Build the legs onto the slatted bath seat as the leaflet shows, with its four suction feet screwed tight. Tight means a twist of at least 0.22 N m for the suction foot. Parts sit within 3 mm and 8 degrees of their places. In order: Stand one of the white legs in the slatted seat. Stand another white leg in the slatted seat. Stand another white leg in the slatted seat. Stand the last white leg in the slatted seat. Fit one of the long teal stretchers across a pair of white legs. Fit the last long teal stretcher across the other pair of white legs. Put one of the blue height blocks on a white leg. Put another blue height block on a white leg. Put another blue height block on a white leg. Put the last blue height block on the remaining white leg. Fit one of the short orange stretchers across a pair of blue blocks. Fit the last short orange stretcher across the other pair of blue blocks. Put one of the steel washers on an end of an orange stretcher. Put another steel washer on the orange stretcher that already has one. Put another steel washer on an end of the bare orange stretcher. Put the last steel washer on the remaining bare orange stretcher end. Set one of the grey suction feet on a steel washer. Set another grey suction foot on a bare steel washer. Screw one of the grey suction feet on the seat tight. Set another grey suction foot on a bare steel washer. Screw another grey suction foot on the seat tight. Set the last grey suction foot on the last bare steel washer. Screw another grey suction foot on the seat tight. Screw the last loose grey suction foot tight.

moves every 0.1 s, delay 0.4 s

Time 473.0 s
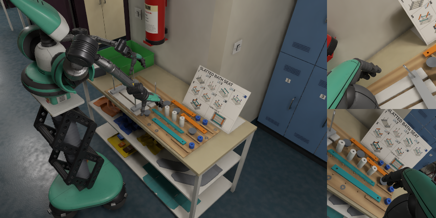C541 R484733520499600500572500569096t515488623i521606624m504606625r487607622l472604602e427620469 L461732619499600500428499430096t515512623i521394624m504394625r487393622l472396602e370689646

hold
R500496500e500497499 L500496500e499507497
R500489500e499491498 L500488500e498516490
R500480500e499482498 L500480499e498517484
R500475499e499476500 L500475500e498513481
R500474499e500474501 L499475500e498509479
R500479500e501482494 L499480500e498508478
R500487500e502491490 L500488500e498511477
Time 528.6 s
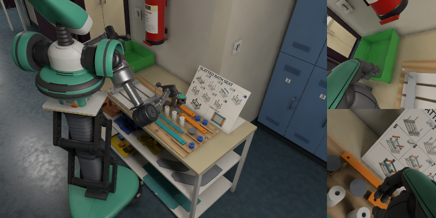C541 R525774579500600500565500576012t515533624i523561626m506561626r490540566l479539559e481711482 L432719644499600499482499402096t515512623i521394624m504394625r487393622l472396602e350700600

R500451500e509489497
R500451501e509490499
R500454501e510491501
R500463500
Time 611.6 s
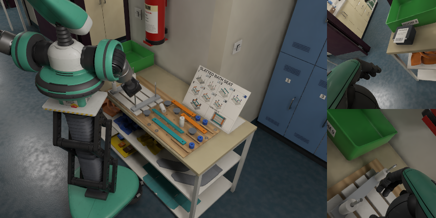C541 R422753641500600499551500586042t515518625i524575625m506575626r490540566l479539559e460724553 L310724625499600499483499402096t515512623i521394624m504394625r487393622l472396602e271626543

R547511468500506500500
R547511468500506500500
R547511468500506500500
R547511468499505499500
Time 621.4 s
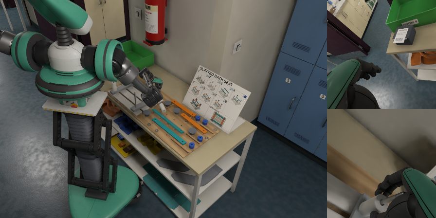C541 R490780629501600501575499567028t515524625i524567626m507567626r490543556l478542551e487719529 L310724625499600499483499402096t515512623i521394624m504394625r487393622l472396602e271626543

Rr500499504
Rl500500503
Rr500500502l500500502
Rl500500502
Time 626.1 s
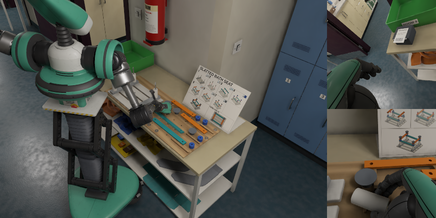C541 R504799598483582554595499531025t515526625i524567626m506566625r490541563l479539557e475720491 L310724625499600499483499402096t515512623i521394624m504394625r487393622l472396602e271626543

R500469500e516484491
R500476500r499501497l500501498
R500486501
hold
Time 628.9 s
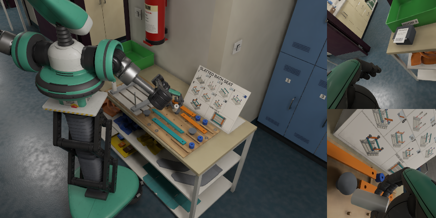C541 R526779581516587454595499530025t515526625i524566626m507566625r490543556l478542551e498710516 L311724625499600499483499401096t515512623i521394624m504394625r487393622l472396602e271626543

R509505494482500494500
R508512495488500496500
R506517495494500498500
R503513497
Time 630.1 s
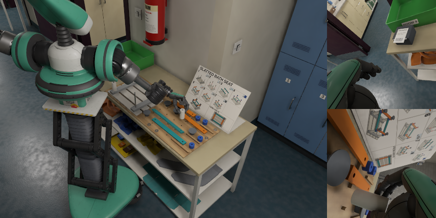C541 R534783574525557422595499530025t515526625i525566626m507566625r490543556l478542551e493714529 L310724625499600499483499402096t515512623i521394624m504394625r487393622l472396602e271626543

R500510501500499501500
R500508500
hold
hold
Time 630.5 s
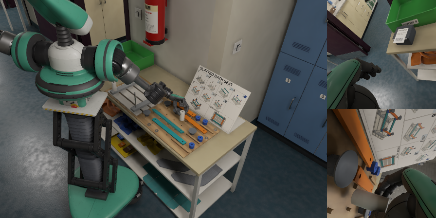C541 R534788574525556421595501530025t515526625i525566626m507566625r490543556l478542551e491716532 L311724625499600499483499402096t515512623i521394624m504394625r487393622l472396602e271626543

hold
Rt501507499i499495499m500498499
Rt501500500i500499500m500499500
R500500500t500499500i500501500m500501500
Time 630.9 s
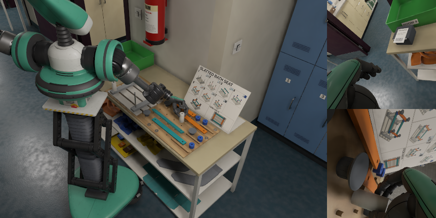C541 R534791574525557421595501531025t515526625i525566626m507566625r490543556l478542551e490717533 L310724625499600499483499402096t515512623i521394624m504394625r487393622l472396602e271626543

Rt500499500i500502500m500502500
R500500500t500499500i500503500m500503500
Rt500498500i500503500m500503500
Rt500493499i500508499m500508500r500500503l500499503
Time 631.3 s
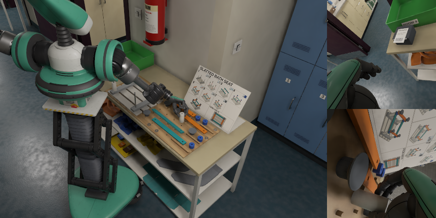C541 R534791574525557421595501531028t515524625i525567626m507566625r490543556l478542551e490717533 L310724625499600499483499402096t515512623i521394624m504394625r487393622l472396602e271626543

Rt500489499i499512499m500513500r500499504
Rt500486499i499514499m500515500r500498507l501498506
Rt500490500m500510500l500499503
Rt500495500r500500503l500500503
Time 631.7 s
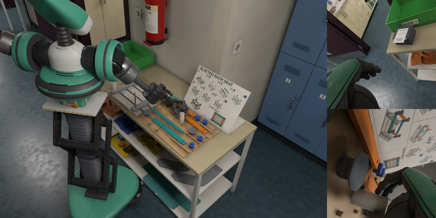C541 R534791574525557421595501531035t515522625i525572626m507571625r490543557l478542551e490717533 L310724625499600499483499402096t515512623i521394624m504394625r487393622l472396602e271626543

Ri500501500r500500502l500500502
Rr500500502
hold
R500496500r500500502l501500501
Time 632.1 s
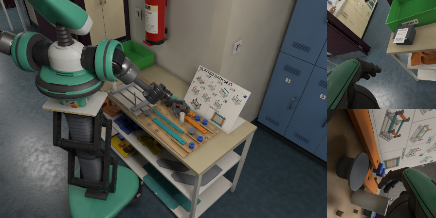C541 R534791574525557421595501531061t515509624i524585625m507585625r490541563l478540556e490717533 L310724625499600499483499402096t515512623i521394624m504394625r487393622l472396602e271626543

R500489500
R501479500
R501470500500501500500l500499501e515488490
R501468500
R500474499
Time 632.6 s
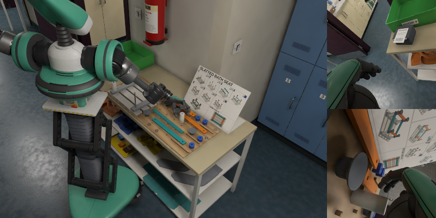C541 R534790574525557421595501531062t515508624i524585625m507585625r490541566l479540559e490717532 L310724625499600499483499402096t515512623i521394624m504394625r487393622l472396602e271626543

R500483499
hold
hold
R500500500500500500500
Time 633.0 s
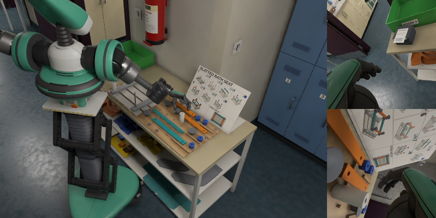C541 R535778574525557422595501531062t515508624i524585625m507585625r490541566l479539560e495713529 L310724625499600499483499402096t515512623i521394624m504394625r487393622l472396602e271626543

hold
R500500500
R500500500502502499500t500506500i500494500m500494500
R500500500505505499500m500490500
R501500499508508498500i500495500m500495500
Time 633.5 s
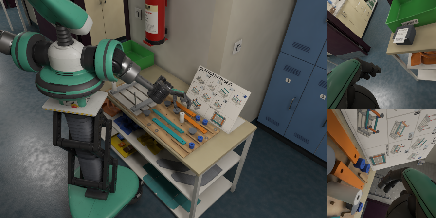C541 R535775574524557421595501530062t515508624i524585625m507585625r490541566l479539560e497711527 L310724625499600499483499402096t515512623i521394624m504394625r487393622l472396602e271626543

R501501499511511498500t500504500i500495500m500495500
R501501498513513497500t500504500i500495500
R501500498514514497500t500504500
R501500498513513497500t500504500i500499500m500498500r500500499l500500499
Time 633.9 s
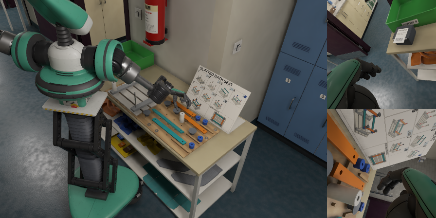C541 R535775574522560423597499526051t515513624i524580625m507578625r490541566l479539560e497711527 L310724625499600499483499402096t515512623i521394624m504394625r487393622l472396602e271626543

R501500498513513497500t500501500m499500500r500499500l501500500
R501501498514514497500t500502500i500499500m500499500
R501501498514514497500t500499500i500500501m500501500
R501501498513513497500
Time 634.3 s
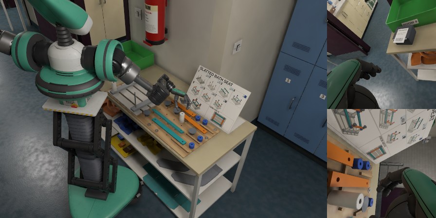C541 R535776574510574434599491505042t515518624i524575625m507575625r490541566l479539560e496712525 L310724625499600499483499402096t515512623i521394624m504394625r487393622l472396602e271626543

R500500498513513497500t500499500
R500501498513513497500i500500499
R500501497513514497500
R500501497513514497500
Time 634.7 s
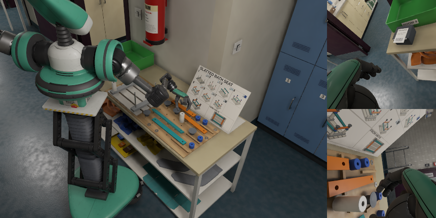C541 R535777573502585448598488484042t515518624i524575626m506575625r490540566l479539560e495714522 L310724625499600499483499401096t515512623i521394624m504394625r487393622l472396602e271626543

R500501497514513497500e498502490
R500501498514513497500
R501501497513513497500
R500502497513514497500
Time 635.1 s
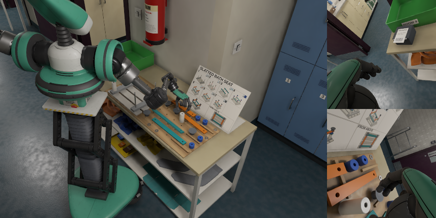C541 R535778573497594465592489463043t515518624i524575625m506576625r490540566l479539560e493715518 L310724625499600499483499402096t515512623i521394624m504394625r487393622l472396602e271626543

R500502497513514497500
R499502498512512497500
R499502498510510497500
R500501499507507498500
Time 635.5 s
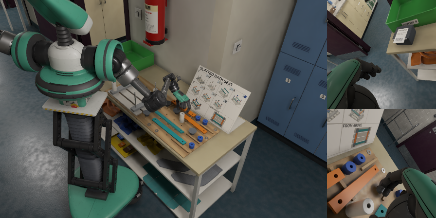C541 R535779573497599484583494444043t515518624i524575625m506576625r490540566l479539560e491717514 L310724625499600499483499402096t515512623i521394624m504394625r487393622l472396602e271626543

R500500499
hold
hold
hold
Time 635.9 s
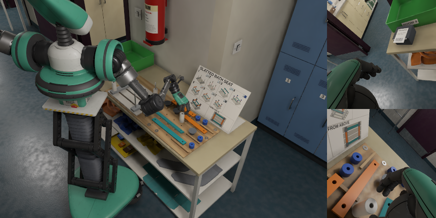C541 R535779573499600498574499433043t515518624i524575625m506576625r490540566l479539560e488718511 L310724625499600499483499402096t515512623i521394624m504394625r487393622l472396602e271626543

R500510501
R501520501501500500500
R501523500
R500518500
R499510500
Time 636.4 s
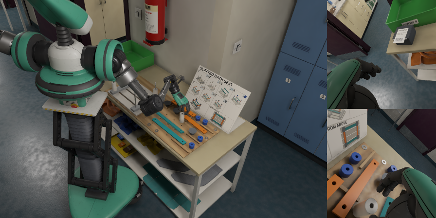C541 R535780573500600500573500432043t515518624i524575625m506576625r490540566l479539560e488719510 L310724625499600499483499402096t515512623i521394624m504394625r487393622l472396602e271626543

hold
hold
Rt500503500i500498500m500497500
Rt500508500i500492500m500492500
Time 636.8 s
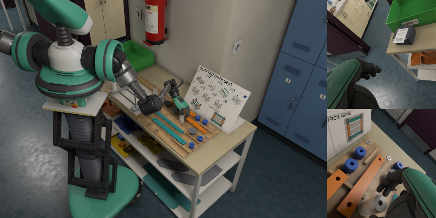C541 R535788573499600500573501432043t515518624i524575625m506576625r490540566l479539560e486720513 L311724625499600499483499402096t515512623i521394624m504394625r487393622l472396602e271626543

Rt500512500i500489500m500488500
Rt500511500i500489500m500488500
Rt500501500i500501500m500499500
Rt500505498i499500499m500500498r500501498l500501499
Rt501509497i499498499m500499498r500500497l500500497
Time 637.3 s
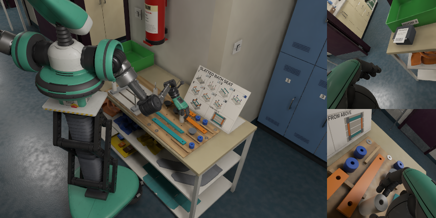C541 R535788573500600501573501432033t515523624i524571625m506571625r490540566l479539560e485721512 L310724625499600499483499402096t515512623i521394624m504394625r487393622l472396602e271626543

Rm500497498r500500497
R500499500i500495499m500495499r500500497l501500497
R500491500i500494499r500500497
R500483500r500500497l501501498
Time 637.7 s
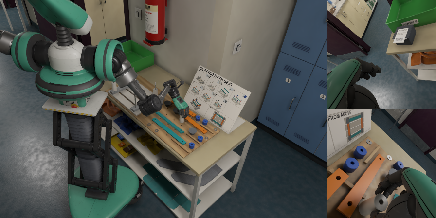C541 R535788573500600501573501432025t515527624i523568625m507567625r490540565l479539559e485720512 L310724625499600499483499402096t515512623i521394624m504394625r487393622l472396602e271626543

R501476500t500508499r500500497l500500498e508494494
R500475500
R500483500t501509498i499496499r500500497l500500498
hold
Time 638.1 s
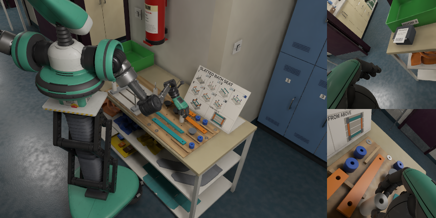C541 R535787573500600501573501432024t515528624i524567625m507566625r490540562l479539556e486720512 L311724625499600499483499402096t515512623i521394624m504394625r487393622l472396602e271626543

hold
Rr499501499l500501499
R499499501500499500500
R493496502500496500500
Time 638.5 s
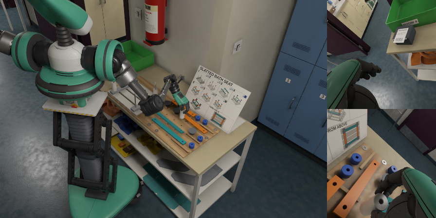C541 R535778573500600501573501432024t515527624i524567625m507566625r491540559l479540553e488718510 L310724625499600499483499401096t515512623i521394624m504394625r487393622l472396602e271626543

R484492505500492500500r500501499l500501499
R474488508500486500500
R468484510501483500500
R465483510501481500500r500502499
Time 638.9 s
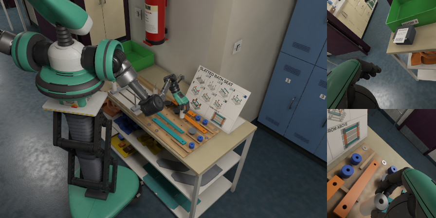C541 R535778573500600501574501432024t515527624i524567625m507566625r490541557l479541552e488718510 L311724625499600499483499402096t515512623i521394624m504394625r487393622l472396602e271626543

R464483511501480500500e504493488
R464483511500480500500e506492491
R464482512500480500500e506493494
R463483512500481500500e504496496
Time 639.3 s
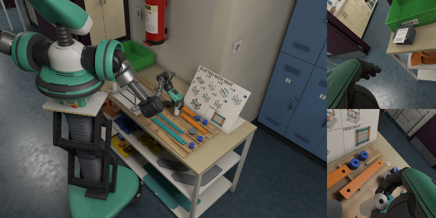C541 R524773576500600501586501448024t515527624i524567625m507566625r490541556l478541551e488718506 L310724625499600499483499402096t515512623i521394624m504394625r487393622l472396602e271626543

R463483512501481500500e505495498
R464483511501481500500
R464482511501480500500
R464483511500480501500
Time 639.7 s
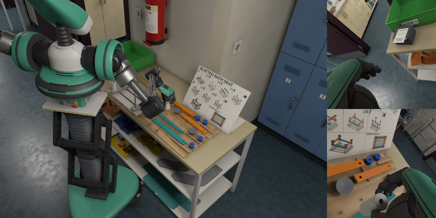C541 R507765582500600502597500478024t515527624i524567625m507566625r490543556l478541551e490715501 L311724625499600499483499402096t515512623i521394624m504394625r487393622l472396602e271626543

R464483512500480501500
R464482512501481500500
R464482512501481500500e505499511
R463482511501480500500e505499513
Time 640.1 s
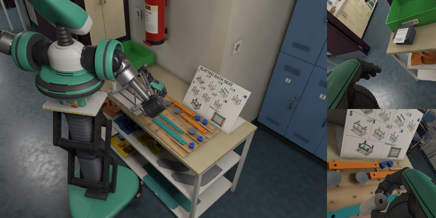C541 R494759586501600503600499502024t515527624i524567625m507566625r490543556l478541551e491713502 L310724625499600499483499402096t515512623i521394624m504394625r487393622l472396602e271626543

R463483511500480500500e503501514
R464483511500480501500e500503515
R464483512501480501500e499504516
R465485511501481501500e498504516
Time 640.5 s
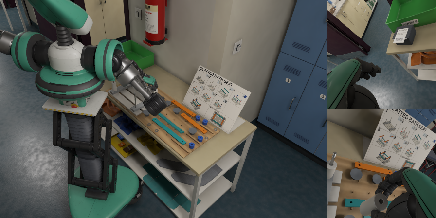C541 R477751591500600503595499533024t515527624i524567625m507566625r490543556l478541551e493713507 L310724625499600499483499401096t515512623i521394624m504394625r487393622l472396602e271626543

R468489510501482500500
R477501507500487500500
R487512504
R495512501500498501500
